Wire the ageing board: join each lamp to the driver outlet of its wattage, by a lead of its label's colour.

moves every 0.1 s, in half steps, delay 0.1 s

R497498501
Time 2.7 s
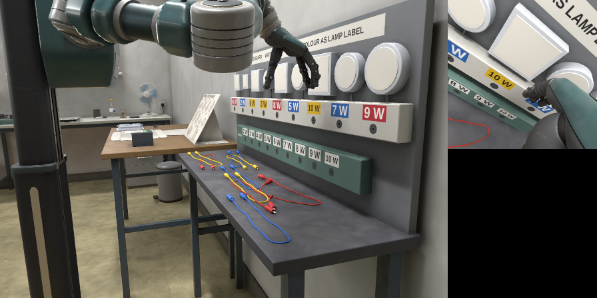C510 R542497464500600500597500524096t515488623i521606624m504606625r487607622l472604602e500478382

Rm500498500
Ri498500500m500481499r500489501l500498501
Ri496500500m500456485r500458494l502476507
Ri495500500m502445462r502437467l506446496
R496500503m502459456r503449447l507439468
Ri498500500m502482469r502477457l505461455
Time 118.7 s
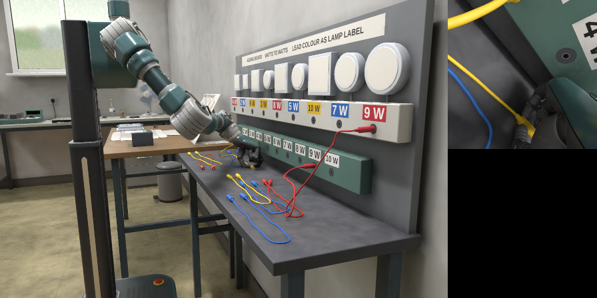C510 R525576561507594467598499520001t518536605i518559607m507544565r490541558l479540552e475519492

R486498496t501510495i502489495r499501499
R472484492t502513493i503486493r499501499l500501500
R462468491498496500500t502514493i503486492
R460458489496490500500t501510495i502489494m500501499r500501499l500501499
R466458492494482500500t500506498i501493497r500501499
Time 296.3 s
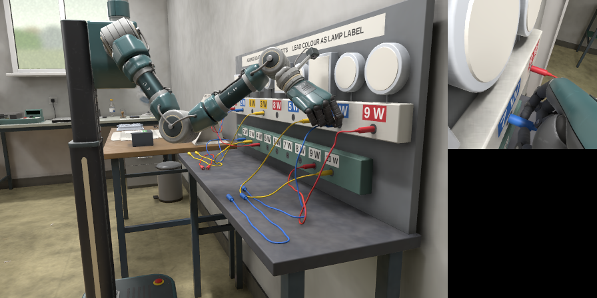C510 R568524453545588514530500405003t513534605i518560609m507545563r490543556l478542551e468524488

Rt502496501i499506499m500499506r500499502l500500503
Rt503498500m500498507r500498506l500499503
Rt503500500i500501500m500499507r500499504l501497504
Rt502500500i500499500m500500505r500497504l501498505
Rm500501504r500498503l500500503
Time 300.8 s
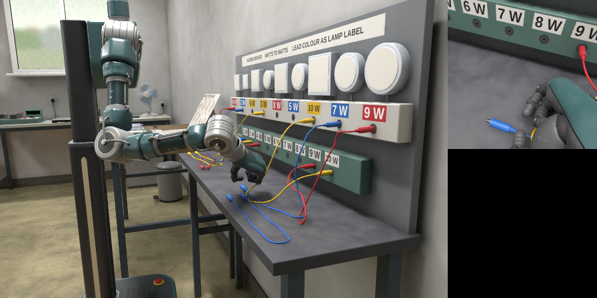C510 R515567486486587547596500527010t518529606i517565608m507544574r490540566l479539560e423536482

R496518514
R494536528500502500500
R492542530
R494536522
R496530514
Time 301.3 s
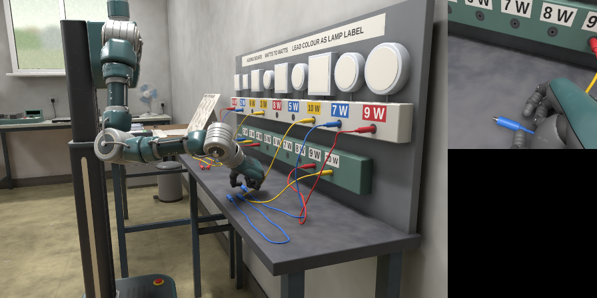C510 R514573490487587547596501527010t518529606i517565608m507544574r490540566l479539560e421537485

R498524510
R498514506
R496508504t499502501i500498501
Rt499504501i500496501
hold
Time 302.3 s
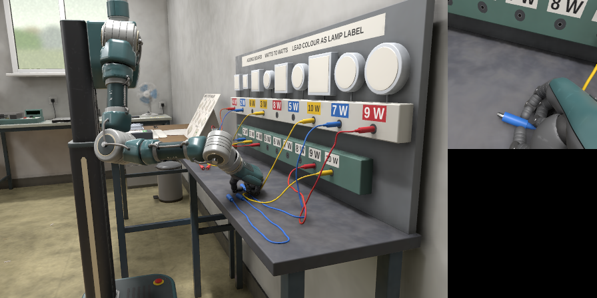C510 R514577492487588547596500527003t518533606i518559608m507544574r490540566l479539560e421538487

Rt500505498i501494498m500500497r500500498l500500498
Rt500507496i502492496r500500497l501500497
Rt500507497m500500497r500500497
Rt500507497i501493497m500500497r500500497l501500497
Rm500500497r500500497
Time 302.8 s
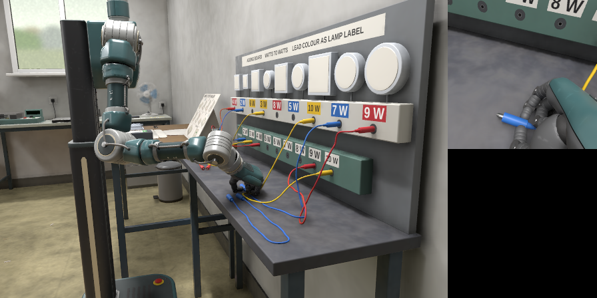C510 R514577492487588546596500527001t519534605i519557607m507544571r490540563l479539557e421538487

hold
Rm500500497r500500497l500500498
hold
Rt500507497m500500497r500501497l500501498
hold
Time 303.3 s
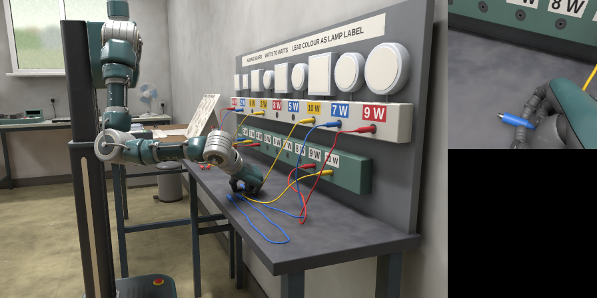C510 R514577492487588546596500527001t518535605i519557607m507544566r490540559l479539554e421538487

Rm500500497r500501498l500501498
hold
hold
R496484502t500511495i502489495m500501500r499501499l500501499
R498462504500504502500t501514493i503487493
R504450508500514500500t501512494i502488493r500501499l500501499
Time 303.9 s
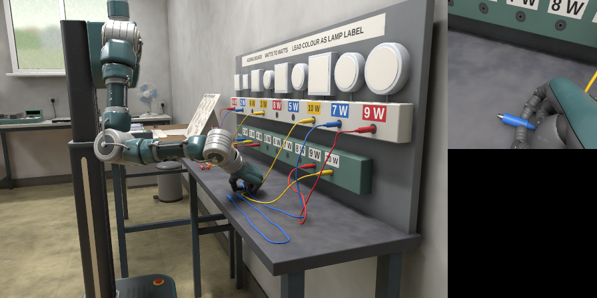C510 R514575492487588547596500526001t518535606i519557608m507545563r490542557l478541552e420538487

R506456512498522500500t501508496i502492496m500500499r500501499l500501499
R508470518498530500500t500507497i500493497
R512482520498534502500t501507497e484508530
R512490520498536502500e480504520
R514490520498536500500t501508496i501492496e478502512
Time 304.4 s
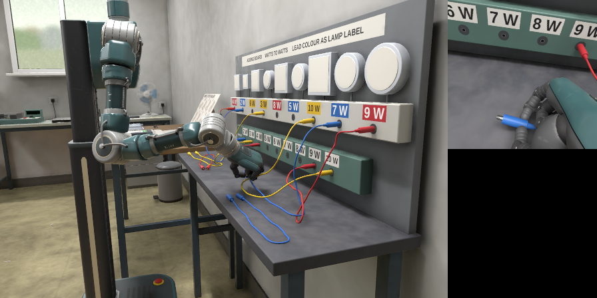C510 R517566496498588547600502502001t517534606i518557608m507545562r490543555l478542551e417539492

R512490520498538500500t501507497e480502514
R512490522498538500500e484504518
R512490524498536500500e490504520
R514490522498536500500e496504524
R514490522498536502500e500506528
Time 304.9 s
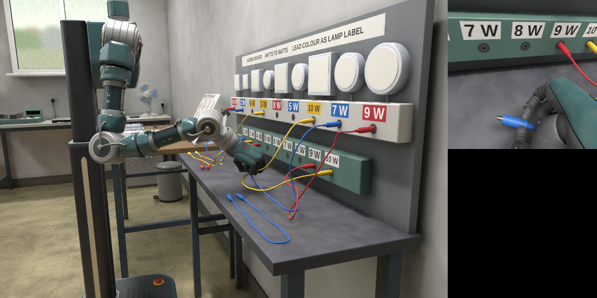C510 R522564501513589543595502468001t517534607i518556608m507545562r490543555l478542551e413540496

R514490522498536502500e506506532
R514490522498536500500e509506536
R512490522498538500500e511506536
R512490522498538502500e517506536
R514490522498536502500e522504534
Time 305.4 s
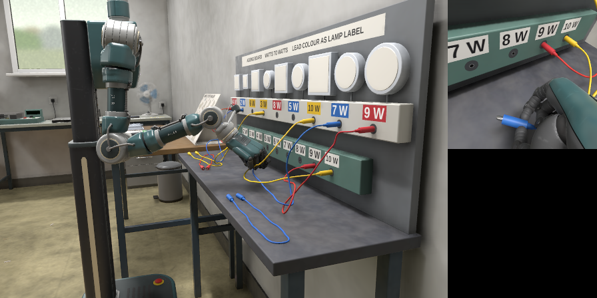C510 R526561506526590535578502438001t517534607i518556608m507545562r490543555l478542551e414542506

R514490522498536502500e524504534
R514490522498536500500e526502532
R514490522496536500500e530502528
R514490524496536502500e536500523
R520492522498536502500e546498521
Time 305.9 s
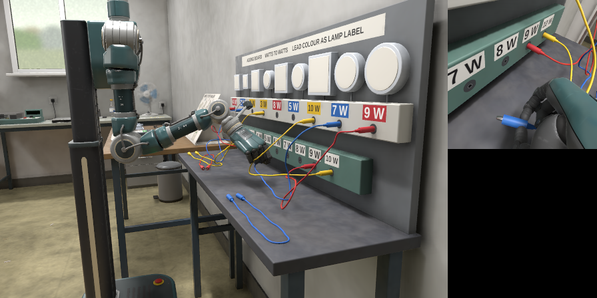C510 R531559511535591523553501415001t517534607i518556608m507545562r490543555l478542551e421542514

R526494520498534500500e552496515
R526496518498528500500e552496503
R524496514498520500500e546496493
R514496506500510500500e530496494
Re512498498
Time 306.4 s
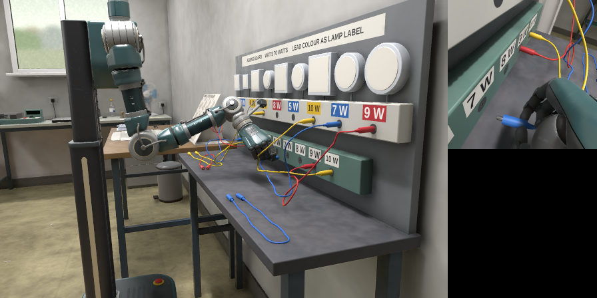C510 R538558515539591512531499405001t517534607i518556608m507545562r490543555l478542551e433542517

R496498502500500500500
R496500502
hold
hold
R502498502502506496500e506498496
R508498504502512492500e508498494
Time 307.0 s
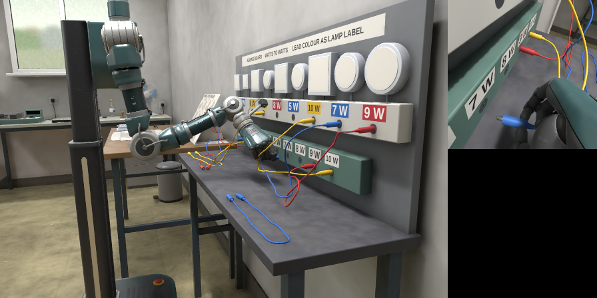C510 R538558515539591512530500405001t517534607i518556608m507545562r490543555l478542551e434542517

R510498504502514490500e510498496
R510498504502514490500e510500496
R512496506502510492500e516498492
R516496506e520496488
R514496506500502498500e520496486
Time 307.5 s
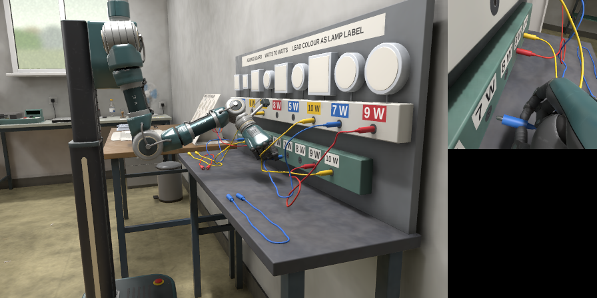C510 R541558516547588509519500402001t517534607i518556608m507545562r490543555l478542551e437541515

R508498504e516496484
R506498504e514496484
R506496504e516496484
R506494504e516496482
R506494504t502509496i502491496e516496484
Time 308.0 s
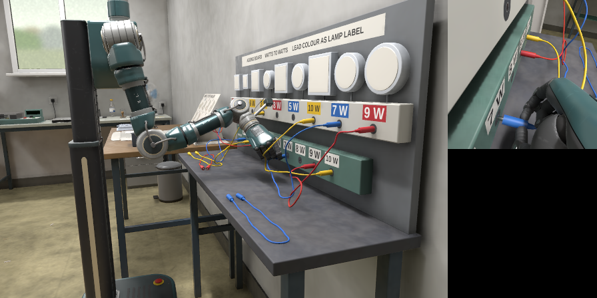C510 R544557516548588508518499402001t516534606i518556608m507545562r490543555l478542551e441540511

R506496504t503511495i502490495
Rt503512494i502489494
Rt503514493i502487492
Rt504515492i503486491
R502496504t505518489i504483489m500500501
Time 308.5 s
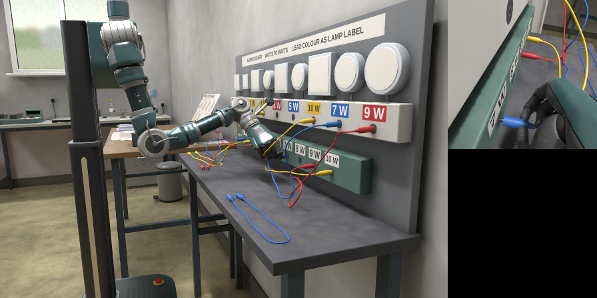C510 R545557516547588508518500402001t515535606i518556608m507545562r490543555l478542551e443540509

R504496506t505524485i504478484e508498494
R506496508t506524484e512496488
R508494508i505478483e516494486
R510494508i505477483e516494486
R512496508e518492486
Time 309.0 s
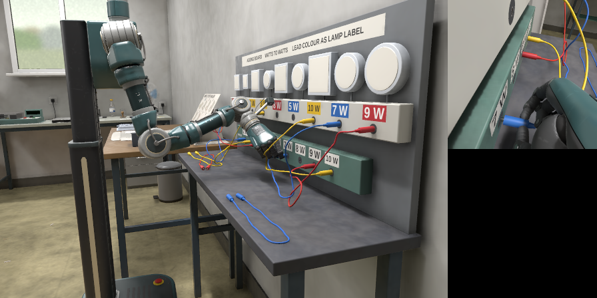C510 R545557517547588508518499402000t515535606i519556608m507545563r490543555l478542551e444539507

R514496510e518492486
R516496510e520492488
R518496510e522492490
R520496510e520494496
R518496510t506524484
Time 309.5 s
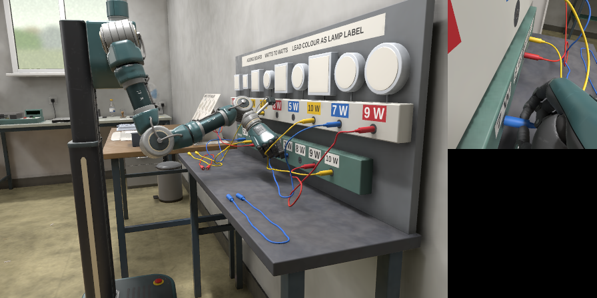C510 R547557517547588508518499402000t514536606i519556608m507545563r490543555l478542551e447537503

hold
hold
hold
hold
R506496506
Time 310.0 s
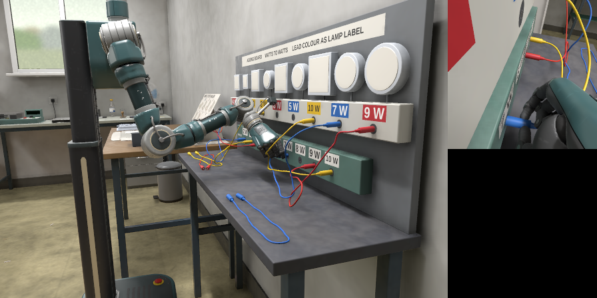C510 R547557517547588508518499402000t513536606i518557608m507545563r490543555l478542551e448537503

R498496504
R498496502t507517490i504483488m500500502r500499502l500499501
Rt505504497i501496496m500499507r500499504l501498505
Rt504494501i499507499m499500508r500498508l501499505
Rt504492502i499508500m500499504r500499506l501498507
